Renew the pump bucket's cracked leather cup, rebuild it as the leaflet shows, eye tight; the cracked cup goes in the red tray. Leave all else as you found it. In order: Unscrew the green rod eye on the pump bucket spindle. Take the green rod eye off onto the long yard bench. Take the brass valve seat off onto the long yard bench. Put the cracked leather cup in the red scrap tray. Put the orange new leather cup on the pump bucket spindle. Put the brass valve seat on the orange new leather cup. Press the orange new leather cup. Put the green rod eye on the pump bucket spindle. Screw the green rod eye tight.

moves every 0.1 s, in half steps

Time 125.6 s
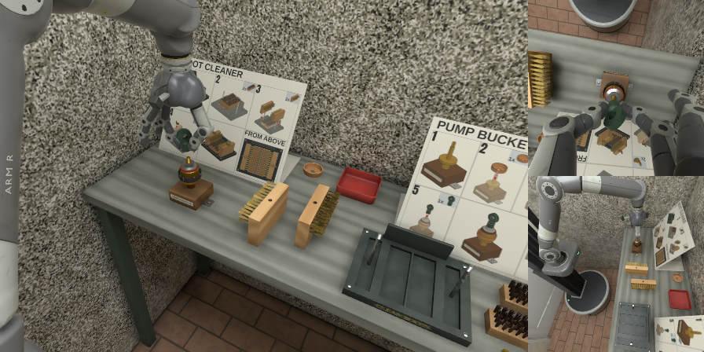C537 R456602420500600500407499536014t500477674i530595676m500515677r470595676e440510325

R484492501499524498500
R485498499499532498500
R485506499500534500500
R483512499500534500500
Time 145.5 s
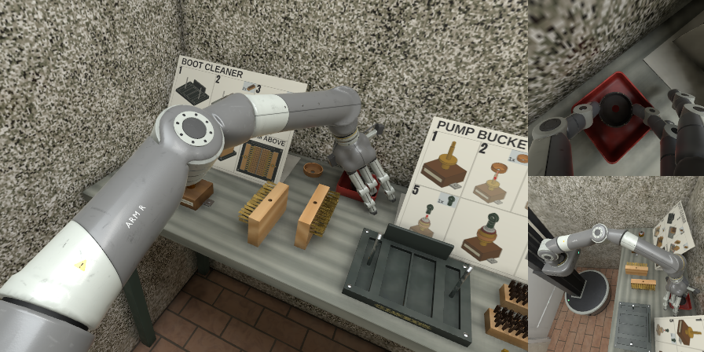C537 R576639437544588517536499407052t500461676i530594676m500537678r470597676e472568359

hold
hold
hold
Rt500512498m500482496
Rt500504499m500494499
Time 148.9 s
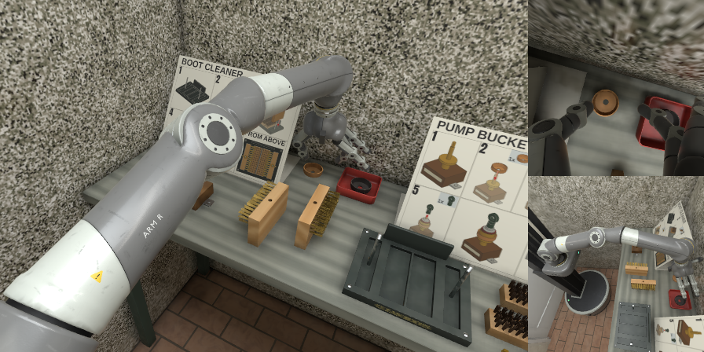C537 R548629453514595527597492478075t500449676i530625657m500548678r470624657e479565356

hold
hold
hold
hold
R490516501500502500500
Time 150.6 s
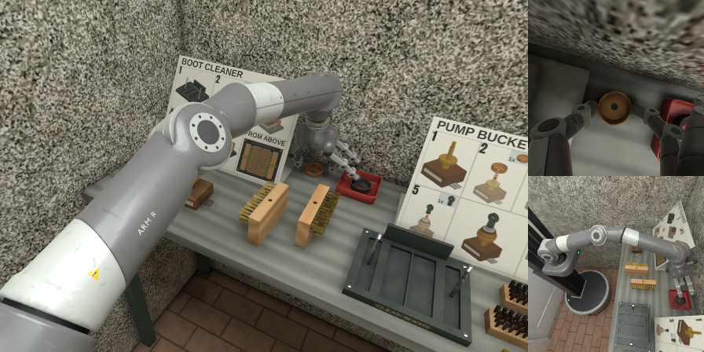C537 R544639454513595527597493476056t500457676i530625657m500537679r470624657e475565358

Rt500507499i500498502m500490497r500497503
Rt500512498i500494505m500481495r500494505
R502502499t500516497i500491508m500478494r500492506
R503496497i500492506r500492506
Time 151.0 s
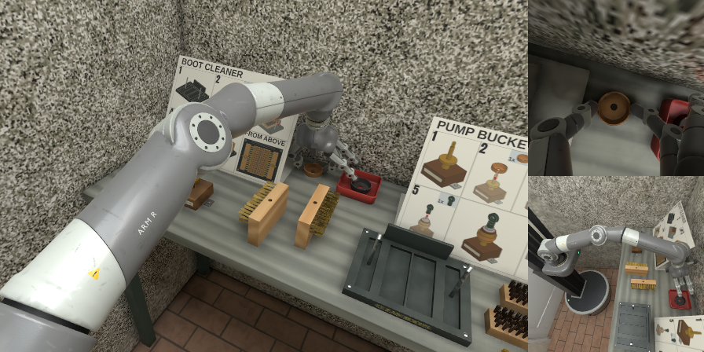C537 R545639454513595527597493476053t500458676i530618663m500534678r470617663e475565358

R508480493t500517496i500492506m500479494r500492506
R513460489i500492506r500492505
R524444477i500492505r500492505
R526438464t500516497i500493504m500478494r500492505
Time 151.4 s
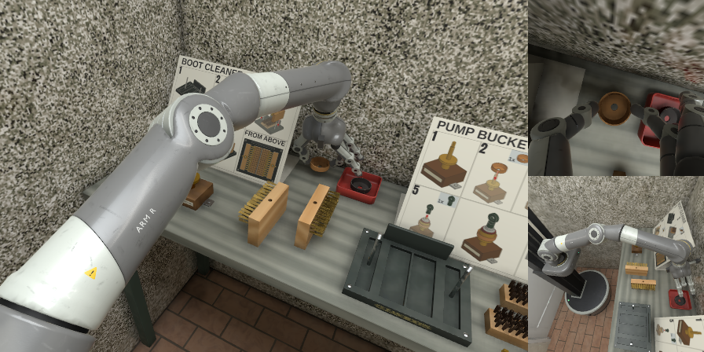C537 R549630450514595527597493476053t500459675i530607670m500535678r470608669e476561356

R512438447500496500500r500492505
R492438437500494500500i500494503r500492505e451412479
R476438430500494500500i500493504r500491504
R469440426497494499500
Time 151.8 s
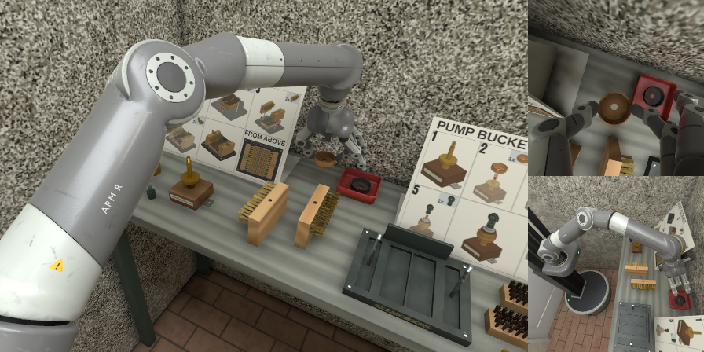C537 R546617436513595529598493480053t500459676i530600674m500535678r470597675e467543351

R455444429498494501500i500495502r500496502
R438452441498494501500
R420466457496492501500
R408478472496492501500i500498501
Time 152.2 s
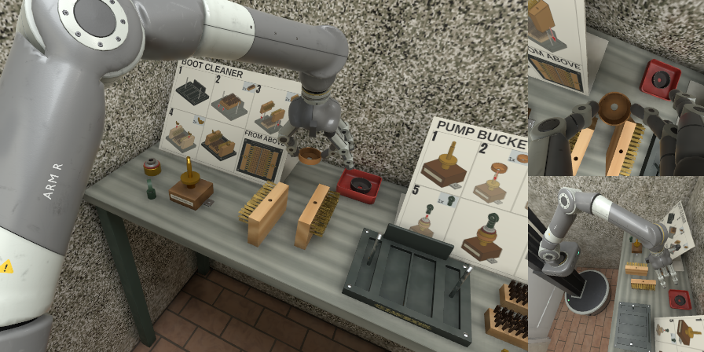C537 R532607424511595529599493485053t500459676i530596676m500535678r470595676e453524340

R404486486498494501500
R400492491497494499500
R399496494496494499500e438474472
R399494496496494501500e442478471
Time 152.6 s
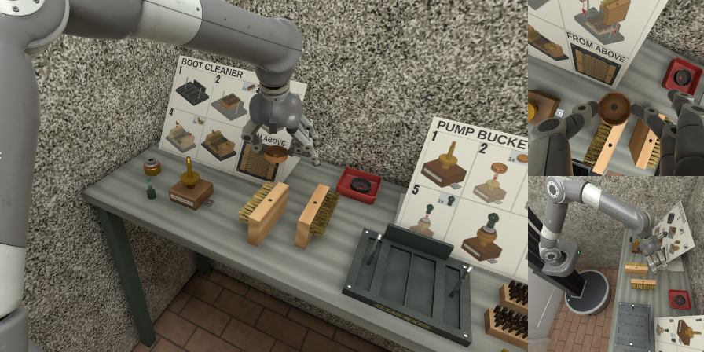C537 R510606422511595529599492490053t500459676i530595676m500535678r470595676e439515332

R399494496498494501500
R401494495498494501500
R399494496499494503500
R399496496498494501500
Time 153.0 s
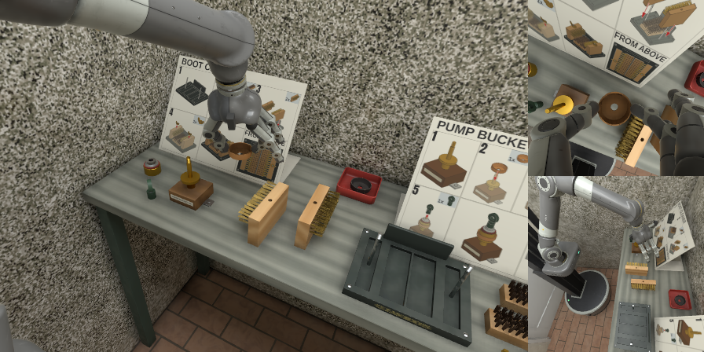C537 R487604421509595529600492494053t500459676i530594677m500535678r470595676e429510324

R401496493500494500500
R401494493500494500500
R406494496498494501500
R417496496498494501500
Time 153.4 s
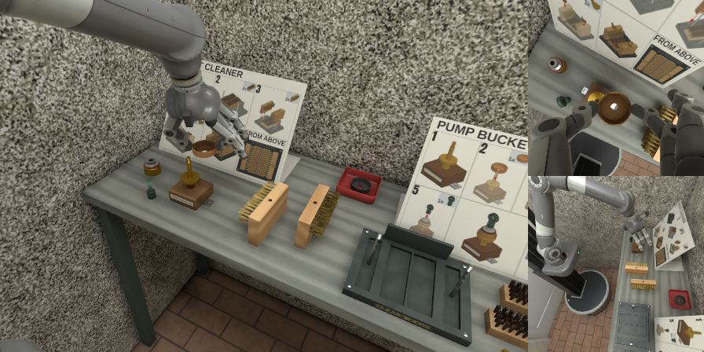C537 R466603420508595530600492499053t500459676i530594677m500535678r470595676e421506315

R435498496e475496483
R459498497e482498489
R480498498501498502500e492500496
R494500500e499500498
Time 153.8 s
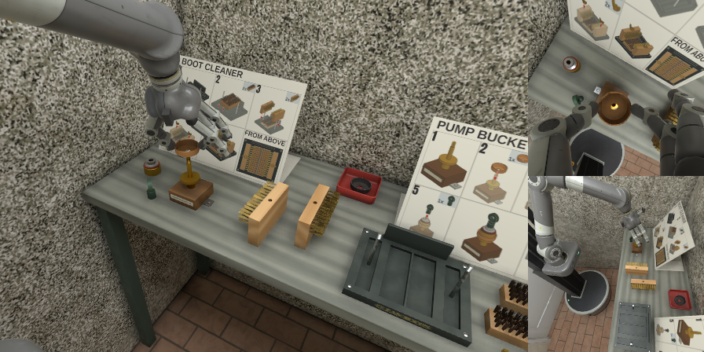C537 R458603419507595530600492500053t500459676i530594677m500535678r470595676e417506312

Re503500501
hold
hold
R502514499
R502528499
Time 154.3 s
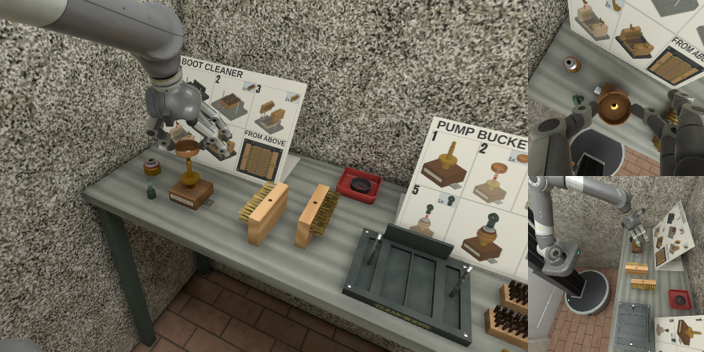C537 R458604419507595530600493500053t500459676i530594677m500535678r470595676e417506313

R501528502
R500522500
R502526499
R500536500
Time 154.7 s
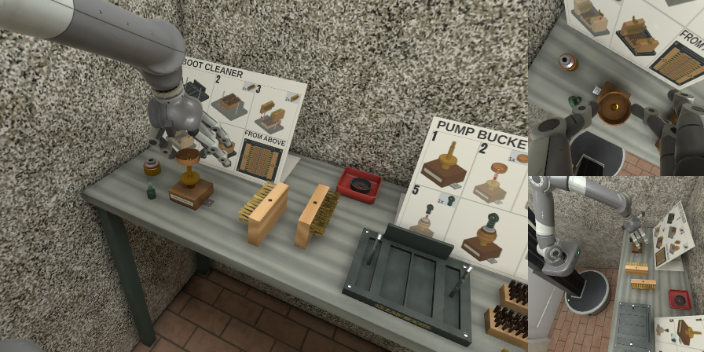C537 R458610419507595530600493501053t500459676i530594677m500535678r470595676e417507315

R500544500
R499546498
R499540498500500500500
R502530499
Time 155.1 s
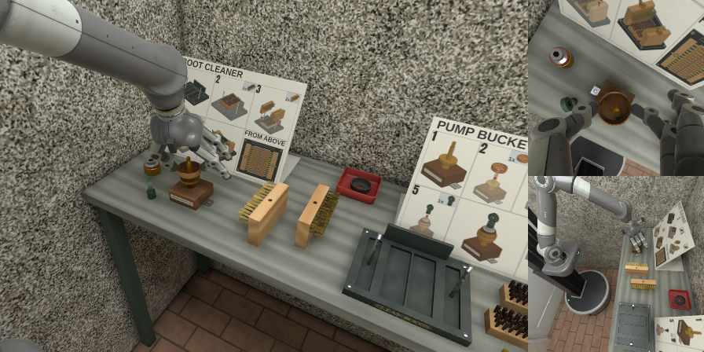C537 R458620419507595529600493501053t500459676i530594677m500535678r470595676e416510319

R500518500
R500512500
hold
hold
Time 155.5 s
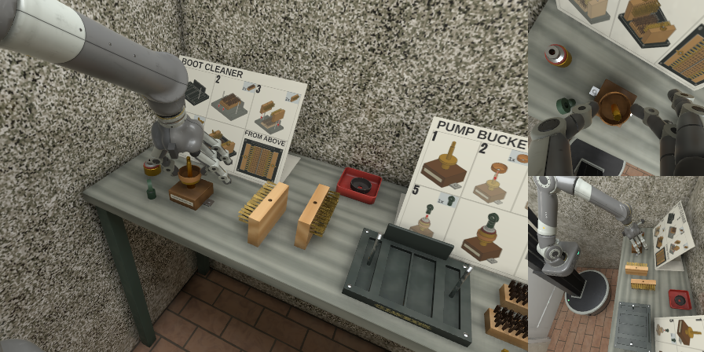C537 R458623419507595530600493501053t500459676i530594677m500535678r470595676e416510320

hold
Rt500508499m500489498
Rt500499500m500499500
Rt500498500m500501500
Rt500497500m500502500
Rt500497500m500503500
hold
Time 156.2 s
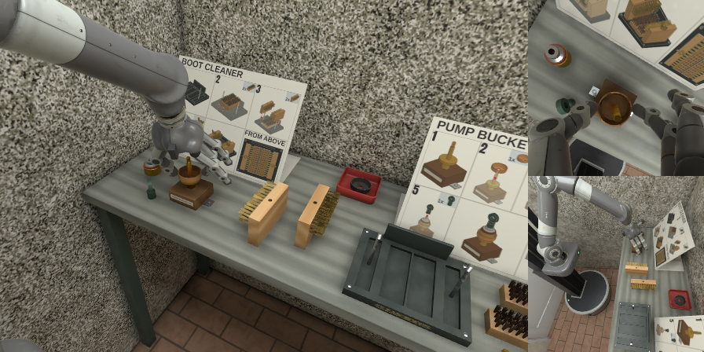C537 R458623419507595530600493501060t500456676i530594677m500539678r470595676e416511320

Rt500499500i500504498m500503500r500504498
Rt500501500i500516491m500503500r500516491
R500488500t500501500i500529481m500499500r500529481
R500468500t500505500i500522485m500492499r500522485
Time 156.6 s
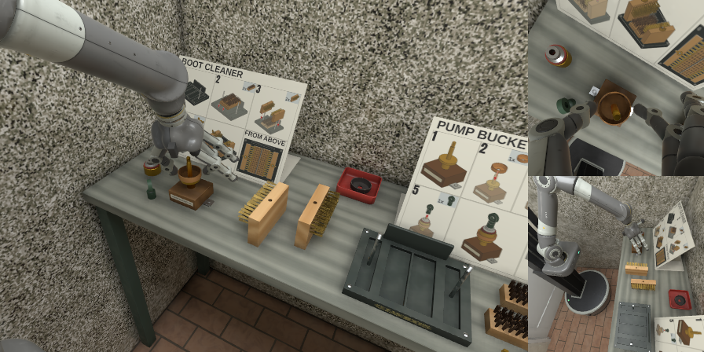C537 R458621419507595530600493500061t500456676i530616664m500540678r470616664e416510320

R500450500t500503500i500514489m500497500r500514489
R499440498t500504500i500505496m500495500r500504496
R495440504t500502500i500503498m500502500r500503498
R487444511500498500500m500502500
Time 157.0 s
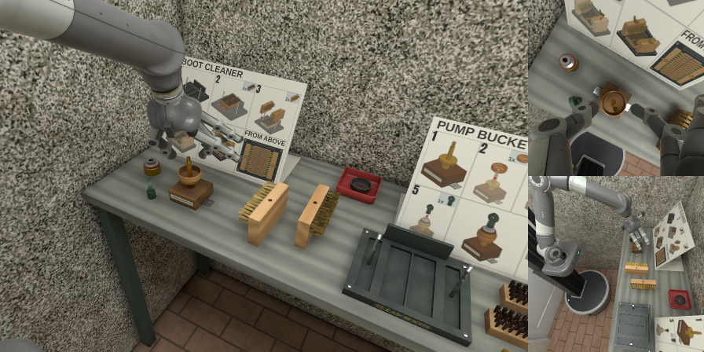C537 R457608420507595530600493501053t500459676i530625657m500536678r470625657e417507315

R470466525503494501500
R448496541506488504500
R435520551508482506500
R430534555511482507500
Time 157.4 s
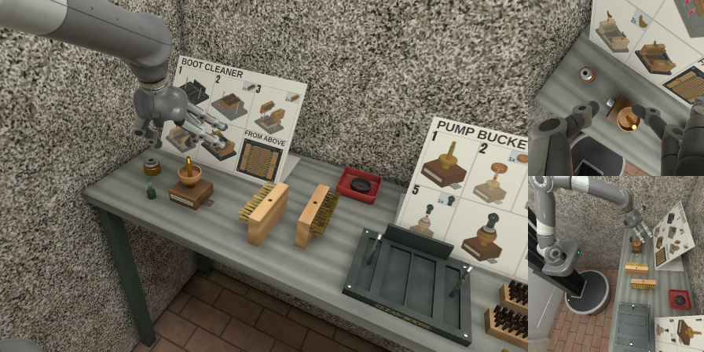C537 R446608429501594535599495511055t500460676i530625657m500538678r470624658e416508317

R429540553513482506500e489522531
R432548550513482506500e492524534
R436556549511482507500e499526536
R447560543511484507500e504526537
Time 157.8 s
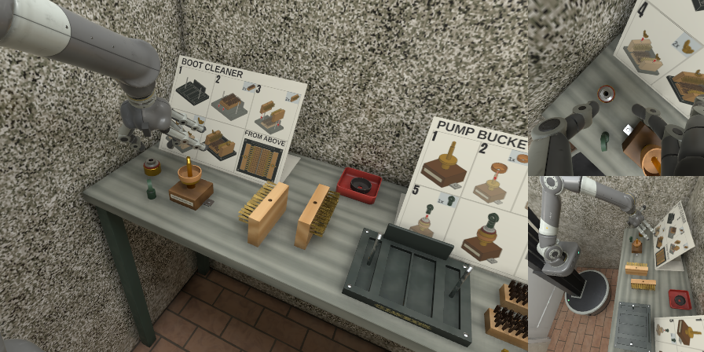C537 R431619440491591541597499524055t500460676i530625657m500538678r470624658e414514324

R460556532510486505500
R473542520508490504500
R485524511
R495512504503498503500
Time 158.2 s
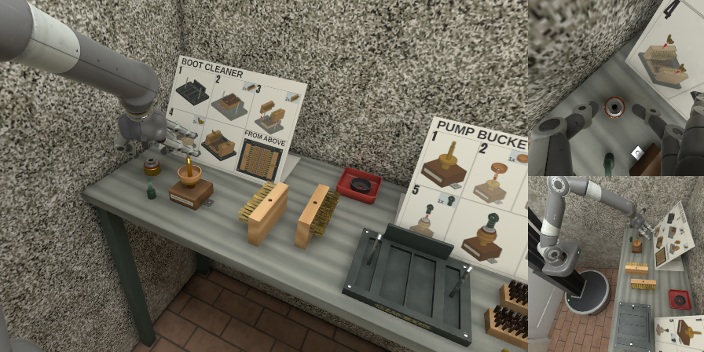C537 R425627445487589543596500529055t500460676i530625657m500538678r470624658e415518330

R498504501
hold
hold
hold
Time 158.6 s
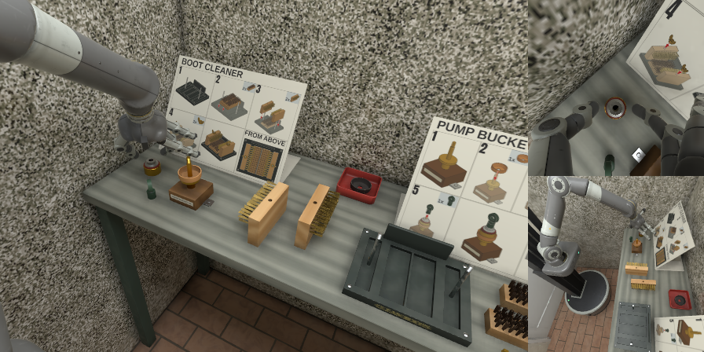C537 R425628445486589544595500530055t500460676i530625657m500538678r470624658e416518330

hold
R500516500
R500534500
R500542500
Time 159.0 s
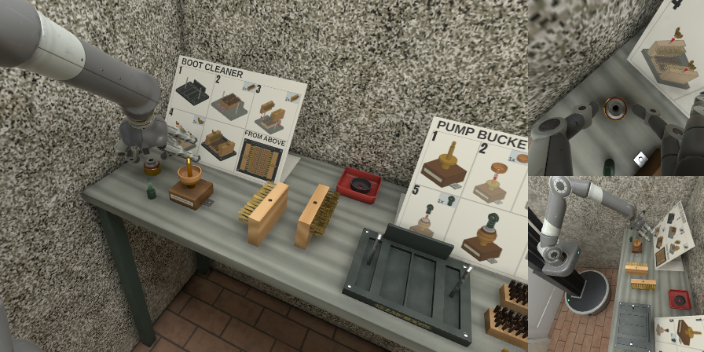C537 R425632445486589544595500530055t500460676i530625657m500538678r470624658e416519332

R502536499t500504500m500497500
R501528497t500505500m500496500
R499518498m500496500
R500508500t500505500m500496500
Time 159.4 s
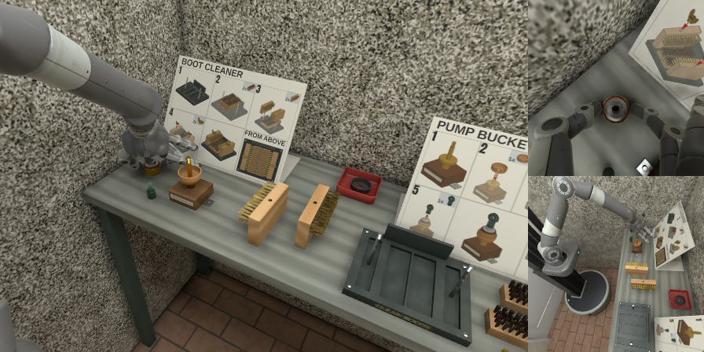C537 R425638445486589544595500530047t500464676i530625657m500534678r470624658e417521334

Rt500505500m500496500
Rt500499500m500501500
Rt500508498i500498501m500487497r500499501
Rt500518495i500495504m500472491r500495504
Rt500526491i500493506m500462485r500492507
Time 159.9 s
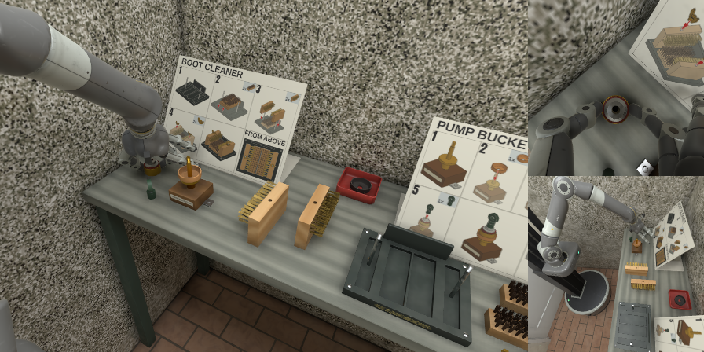C537 R425638445486589544595500530041t500466676i530621660m500531677r470621661e417521334

Ri500492506r500492506
Rt500527491i500492506m500462485r500492506
R502494499t500526491i500492506r500492506
R502476499i500492505r500492505
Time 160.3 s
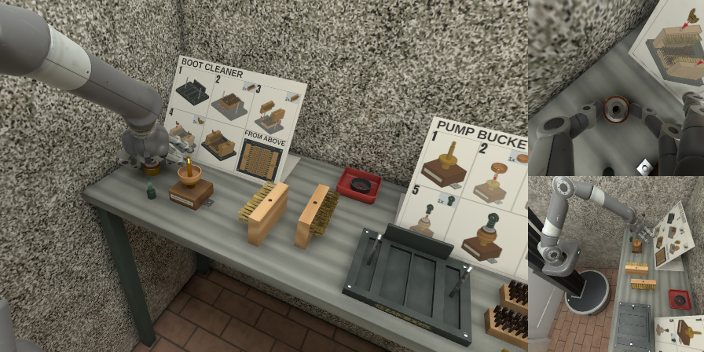C537 R425637445486589544595500530040t500467675i530611668m500531678r470611668e417521334

R500454500i500492505m500461484r500493505
R500438500i500492505
R501432497i500492505r500496502
R507430496500502500500r500501499
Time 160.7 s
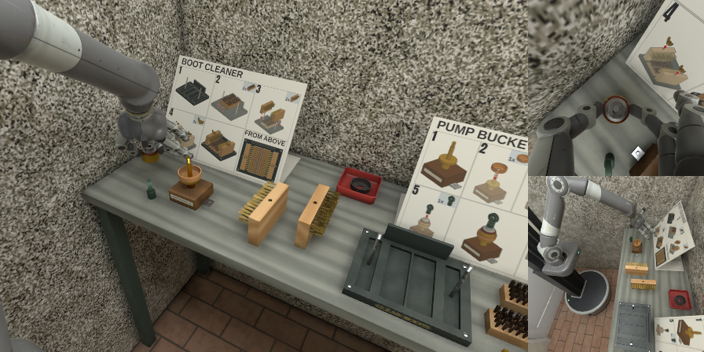C537 R426624445486589544596500529040t500467675i530601674m500531678r470604673e417517329

R513428489500504500500r500502499
R521420482500508500500i500499500r500498501
R533414474499514498500r500497501e497470453
R548420461499516498500i500499500r500499500e502466449
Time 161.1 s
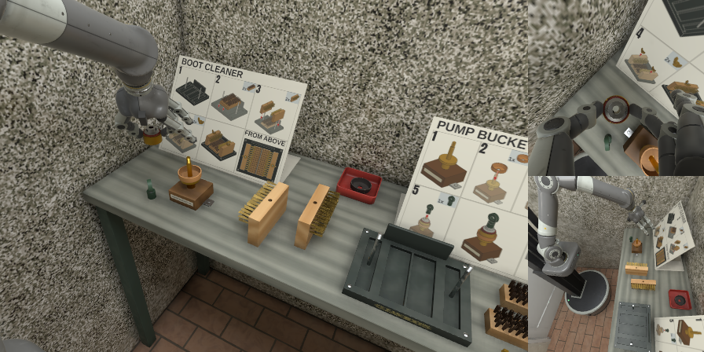C537 R432607440490589545598500522040t500467675i530599675m500531678r470603673e417511320

R559436451500516500500i500497501r500497501e514464447
R572462444500516500500r500495503
R579484440498516501500i500497501r500494503
R578496438498514501500
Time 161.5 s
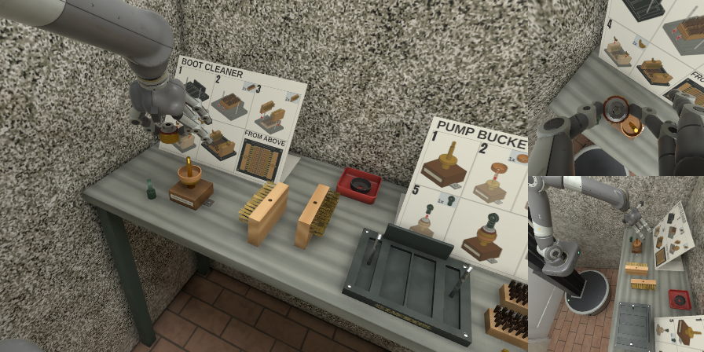C537 R447600427495589546600500510040t500467675i530595676m500531678r470598675e422503309

R573500442499514498500
R555504456499510498500r500498501
R533506472498506501500
R515506489498504501500
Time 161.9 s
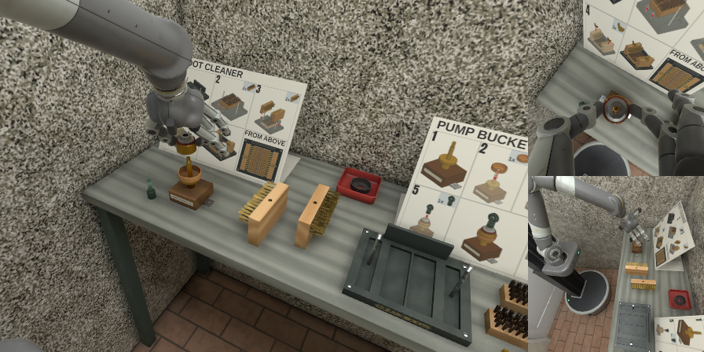C537 R458601419498589546600501503040t500467675i530595676m500531678r470596676e427500303

R507500496
hold
hold
hold
R498512501
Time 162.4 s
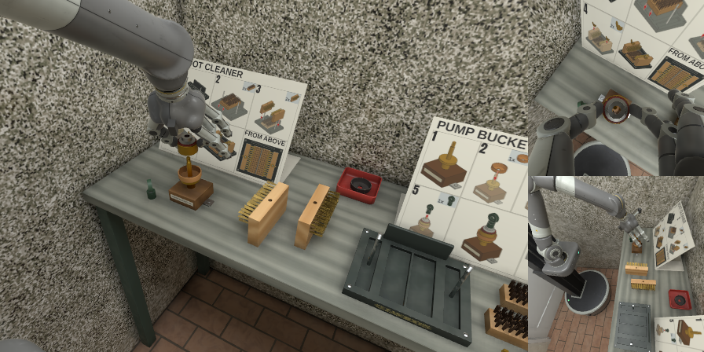C537 R458601419499589546600500503040t500467675i530595676m500531678r470596676e427500303

R498526501
R498526501
R500520500
R499524498
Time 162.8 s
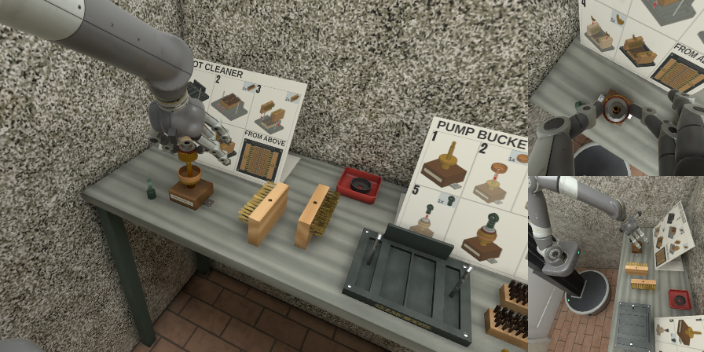C537 R458607419499589546600500503040t500467675i530595676m500531678r470596676e426501305

R499534498
R500538500
R502536499
R501532497
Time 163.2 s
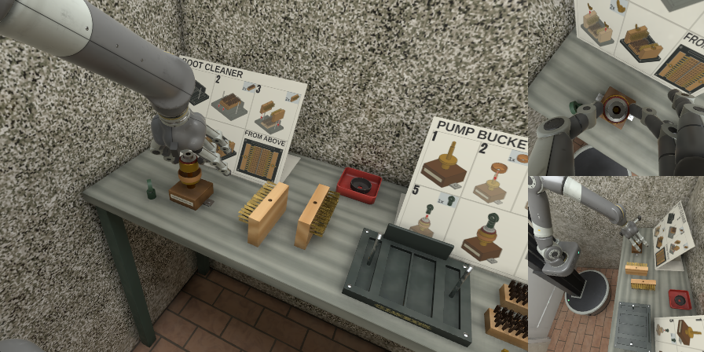C537 R458615419499589546600500503040t500467675i530595676m500531678r470596676e426502310

R499526498
R500518500
R500510500
R499504498
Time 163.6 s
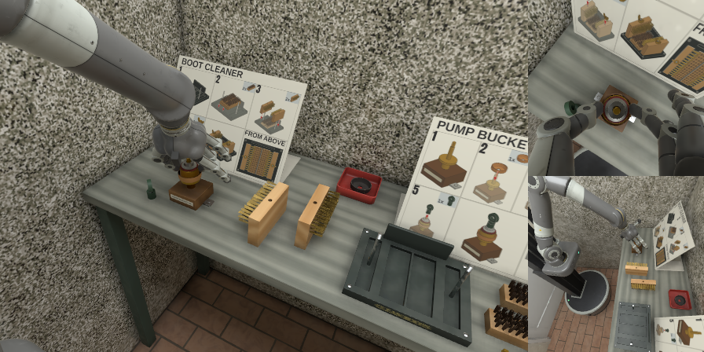C537 R458620419499589546600500503040t500467675i530595676m500531678r470596676e426503312

hold
hold
hold
R500500500t500518495m500472490
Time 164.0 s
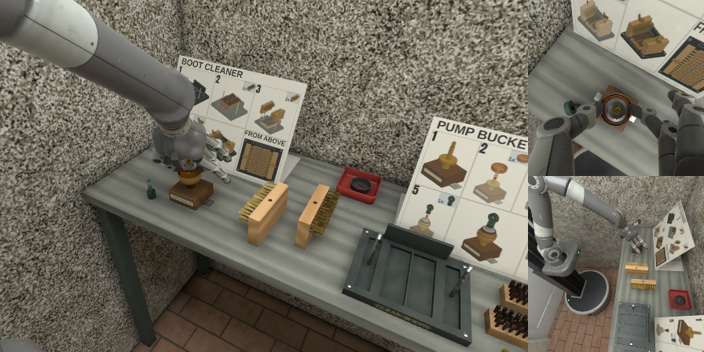C537 R458620419499589546600500503040t500467675i530595676m500531678r470596676e426503312

Rt500505499m500491498
Rt500499500m500501500
Rt500498500m500502500
Rt500497500m500503500
hold
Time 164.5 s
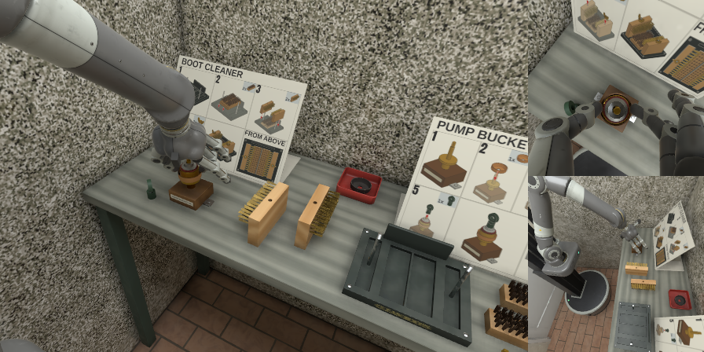C537 R458620419499589546600500503048t500464676i530595676m500535678r470596676e426503312

hold
Ri500509496r500508496
R500494500i500530481r500529481
R502476499t500505499i500526483m500492498r500525483
R500454500t500502500i500518487m500497500r500517486
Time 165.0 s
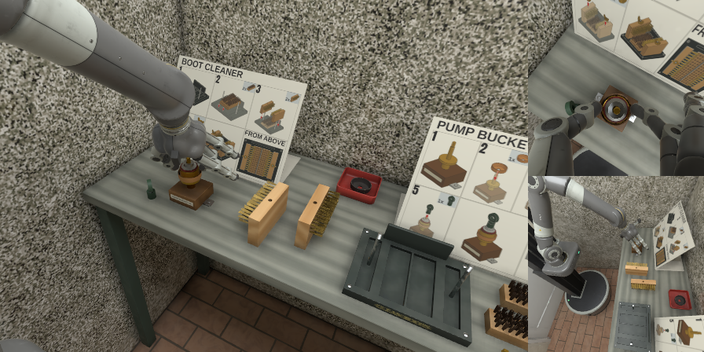C537 R458618419499589546600500503046t500464675i530618663m500534677r470619662e426503311

R497442499t500507499i500504497m500490498r500504496e491488473
R494440500499498498500t500500501i500503497m500500501r500505495
R485454501497492497500i500501499m500503501r500503497
R481470500492484496500r500506495
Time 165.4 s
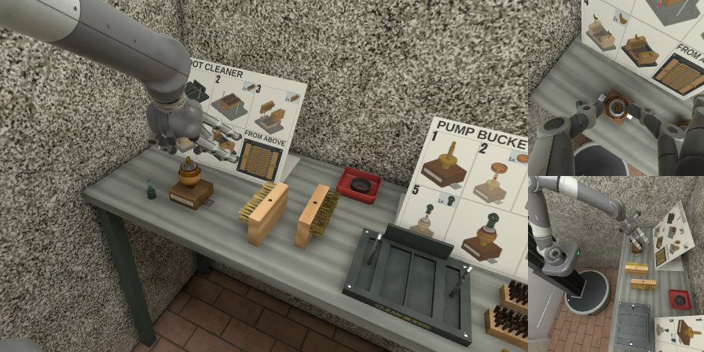C537 R456606419498589546600499505040t500467676i530624658m500530678r470618663e425500305

R473484501490476495500
R466494501489468493500t500499500r500505496
R462498500487466492500r500503497
R460500501487466492500
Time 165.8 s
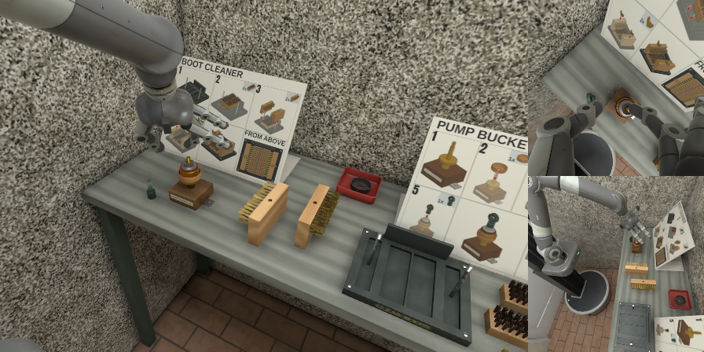C537 R449604419494593537596495527043t500466676i530625657m500532678r470623658e425501307

R460504501487466492500
R466510499487468492500
R468514500489468491500
R471520501489466491500
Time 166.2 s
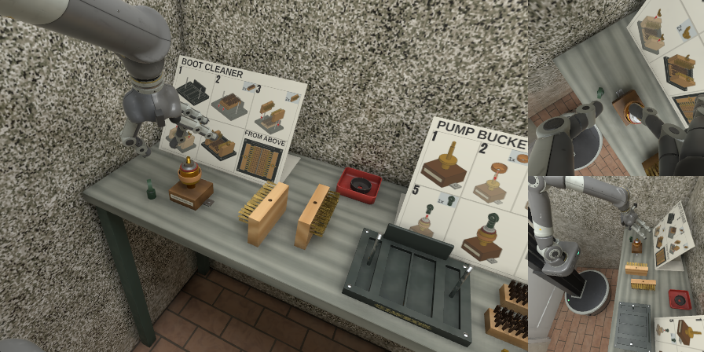C537 R441606418493596526585492551044t500465676i530625657m500532678r470625657e423504311

R477524501487466492500
R482528502487468494500
R484532501487468494500
R485536501489466491500
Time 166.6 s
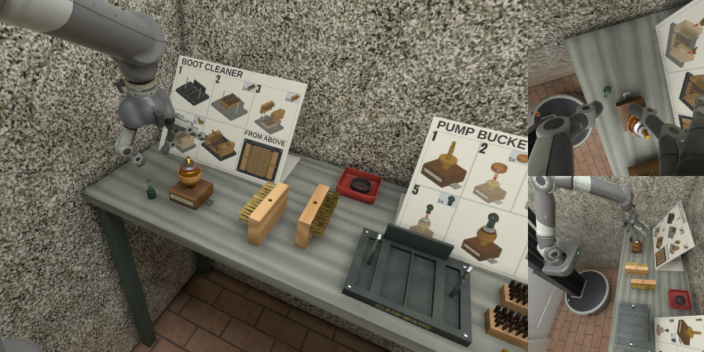C537 R437612418493599515569494572044t500465676i530625657m500533678r470625657e421508318

R485538501489466491500
R487538500489468491500
R490538501489470491500
R488534502489472493500
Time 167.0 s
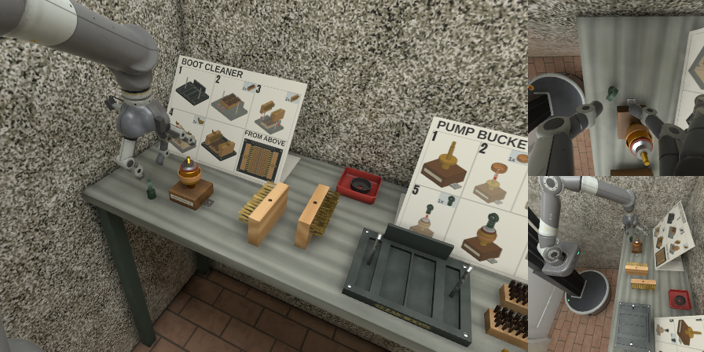C537 R434620418498600505548497588044t500465676i530625657m500532678r470625657e419513325

R492526501492478496500e488522521
R496516499495486497500e489514512
R497506499
R500502500499498498500
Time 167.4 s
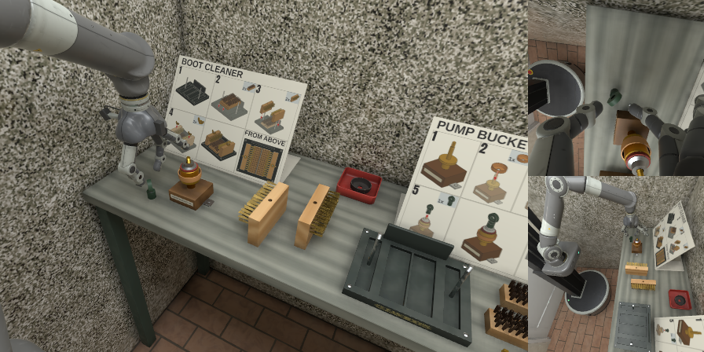C537 R432625418500600500537500593044t500465676i530625657m500532678r470625657e417516329

hold
hold
R500502500
R499516498
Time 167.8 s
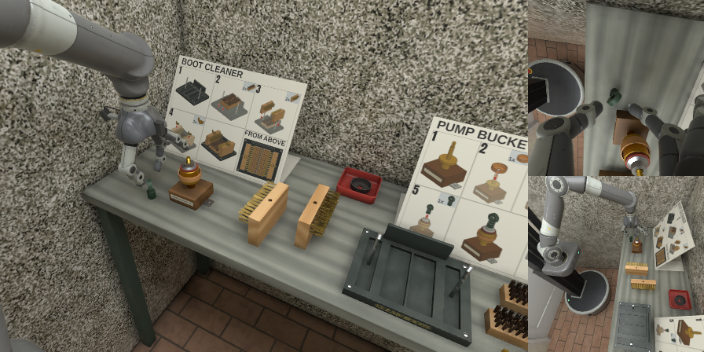C537 R433625418500600500537500593044t500465676i530625657m500532678r470625657e417517329

R497532497
R499542496
R501546497t500504500m500496500
R502544499t500505500m500495500
